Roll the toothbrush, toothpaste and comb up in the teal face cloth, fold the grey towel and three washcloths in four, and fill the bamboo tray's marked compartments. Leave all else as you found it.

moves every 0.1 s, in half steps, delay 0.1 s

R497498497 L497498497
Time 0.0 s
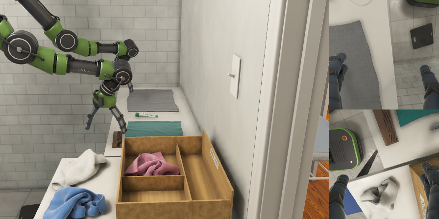C519 R445623554500600500599500484126t500425646i512574647m488574647e382542529 L438623698500600500401500516126t500575645i512426647m488426647e382552650

B503503502
B509509507
B518518513
R502500504 B527527520
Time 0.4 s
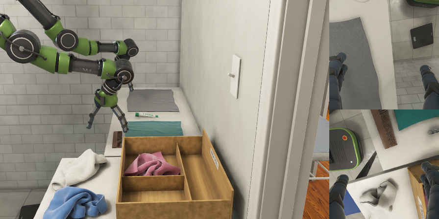C519 R447623557500600500599500486126t500425646i512574647m488574647e384542531 L438623701500600500401500515126t500575645i512426647m488426647e384552652

B535535525
L505506507 B540541529
B542544532
B543545533
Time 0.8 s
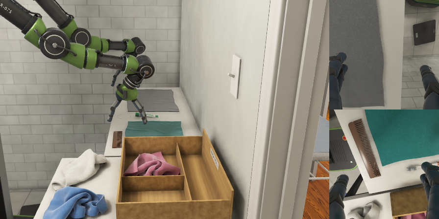C519 R466624582500600500600500493126t500425646i512574647m488574647e403541549 L446624725500600500400500507126t500575645i512426647m488426647e394551670

B543544533
B540542531
B535537527
B529530521
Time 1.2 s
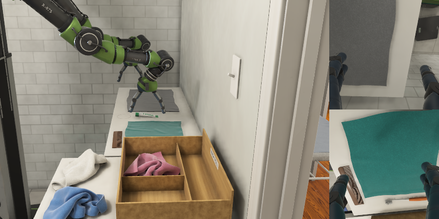C519 R484624614500600500600500503126t500425646i512574647m488574647e425542575 L450624754500600500400500497126t500575645i512426647m488426647e404552694

B522521516
B513512510
hold
hold
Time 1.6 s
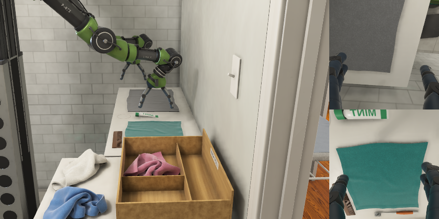C519 R492624629500600499600501507126t500425646i512574647m488574647e435543589 L452624767500600500400500493126t500575645i512426647m488426647e408552707

hold
hold
hold
hold
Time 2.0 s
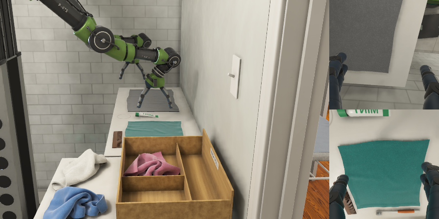C519 R490623627500600500600500507126t500425646i512574647m488574647e435542589 L451623765500600500400500493126t500575645i512426647m488426647e408552707

hold
hold
hold
hold
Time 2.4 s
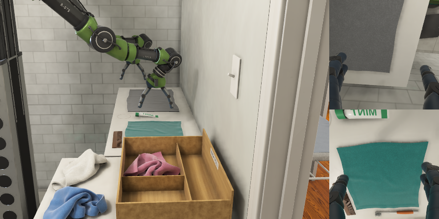C519 R491623628500600500600500507126t500425646i512574647m488574647e436542589 L452624766500600500400500493126t500575645i512426647m488426647e409552707

hold
hold
hold
R497492497e504488501 L499490499e503490503
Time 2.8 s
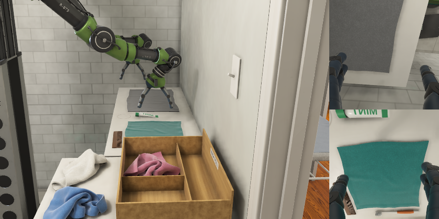C519 R491623628500600500600500507126t500425646i512574647m488574647e436542589 L452623766500600500400500493126t500575645i512426647m488426647e409552707

R496476496e504474501 L497476497e503476503
R496456496e504458501 L496456496e503460503
R496440496e504448501 L496440496e503448503
R497432497e507436504 L497432497e503444503
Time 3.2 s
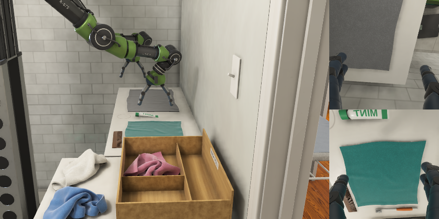C519 R491619628500600500600500507126t500425646i512574647m488574647e435540589 L452619766500600500400500493126t500575645i512426647m488426647e408549707

R497434497e507434504 L497434497e503440503
R497438497e509434505 L499438499e504440504
R497448497e506438503 L499448499e504438504
R496462496e507446504 L500462497e506446505
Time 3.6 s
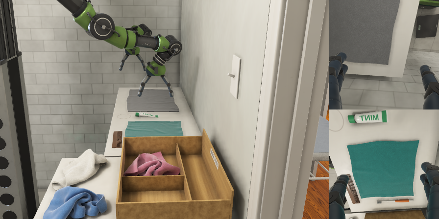C519 R491608628500600500600500507126t500425646i512574647m488574647e435530589 L452608766500600500400500493126t500575645i512426647m488426647e408539707

L498480496
hold
hold
hold
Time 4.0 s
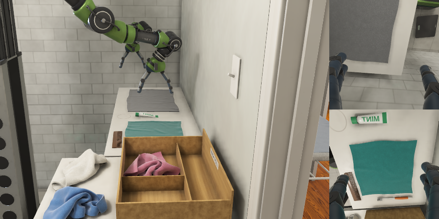C519 R491605627500600500600500507126t500425646i512574647m488574647e436524589 L452605766500600500400500493126t500575645i512426647m488426647e409533707

hold
hold
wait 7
R491514486501500490500t500507500i500493500m500493500
R482528470502500483500t500512500i500488500m500488500
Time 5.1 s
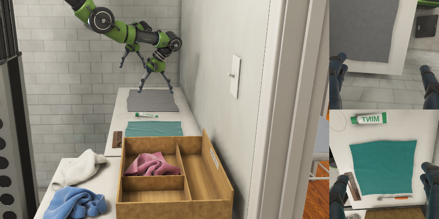C519 R491605628500600500600500507126t500425646i512574647m488574647e435524589 L452605766500600500400500493126t500575645i512426647m488426647e409533707

R468544452502500480500t500511500i500489500m500489500
R459548441502500480500t500511499i500490499m500490499
R449554432502498483500t500511500i500489500m500489500
R441560425501498487500t500511500i500489500m500489500
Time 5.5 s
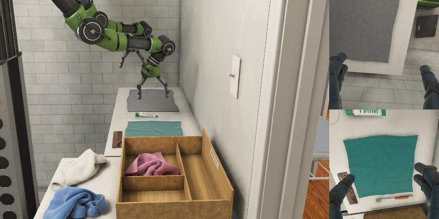C519 R487611621510600501599490507104t500438646i512560647m488560647e424535582 L452605766500600500400500493126t500575645i512426647m488426647e409533707

R435562420501498490500t500512500i500488500m500488500
R429564417501498493500t500511497i500489497m500489497
R422560416500498497500t500511492i500489492m500489492
R418558418499498501500t500513486i500487486m500487486
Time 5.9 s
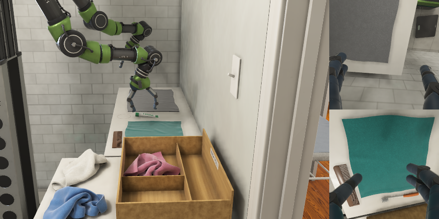C519 R477622608516599502598484508075t500453645i512546646m488546646e409545572 L452605766500600500400500493126t500575645i512426647m488426647e409533707

R415552421499498504500t500508495i500497500m500497500
R417550425499496510500t500512497i500492499m500492499
R422548434499498513500t500503495i500497495m500497495
R431548445498498517500t500508496i500492495m500492495
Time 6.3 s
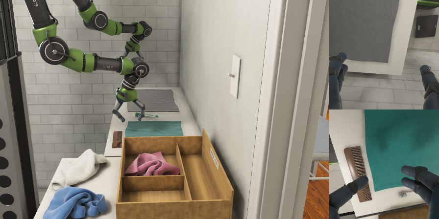C519 R463631595514599502598486510053t500466636i512536640m488536640e395550564 L452605766500600500400500493126t500575645i512426647m488426647e409533707

R443548459497500519500t500514493i500489495m500489495
R455548472498500520500t500497500i500503500m500503500
R472532483498500514500t500492498i500504496m500504496
R485516492
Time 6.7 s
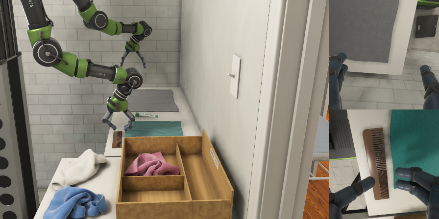C519 R453640587504600501599496511032t500477630i512526634m488526634e392551562 L452605766500600500400500493126t500575645i512426647m488426647e409533707

hold
R497500497
hold
hold
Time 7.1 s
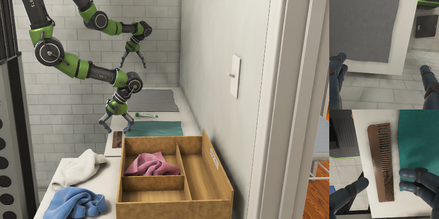C519 R451642586500600500599500511048t500467629i512532631m488532631e394551562 L452605766500600500400500493126t500575645i512426647m488426647e409533707

hold
hold
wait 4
R497506497t500502500i500499500m500499500
R497514497t500505499i500497499m500497499
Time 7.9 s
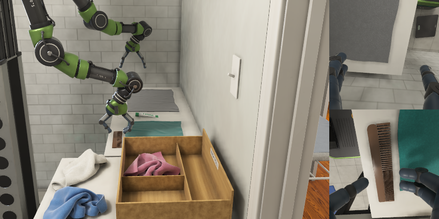C519 R451642586500600500599500511048t500467629i512532631m488532631e394551562 L452605766500600500400500493126t500575645i512426647m488426647e409533707

R497522497t500502500i500499500m500499500
R496526499t500505498i500496499m500496499
R496524499t500499501i500500501m500500501
R496522499
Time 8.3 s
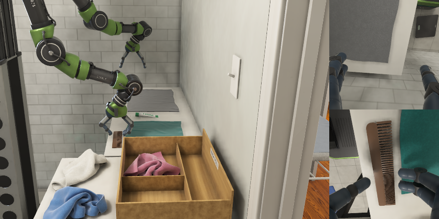C519 R451645586500600500599500511043t500470629i512530630m488530630e395550563 L452605766500600500400500493126t500575645i512426647m488426647e409533707

hold
Ri500501500m500501500
hold
hold
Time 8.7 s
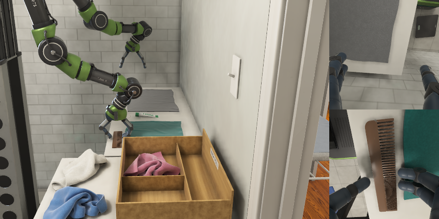C519 R451648586500600500599500511044t500469630i512530631m488530631e396550563 L452605766500600500400500493126t500575645i512426647m488426647e409533707

R499500499
R499502499
R499504499
R499506499
hold
R500504497
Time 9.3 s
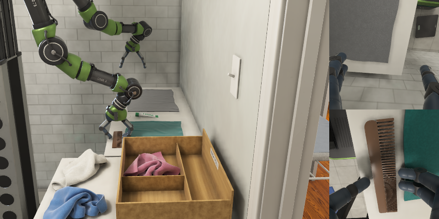C519 R451649586500600500599500511044t500469630i512530631m488530631e397550564 L452605766500600500400500493126t500575645i512426647m488426647e409533707

R500504497
R500506497
R497506497
R499498499
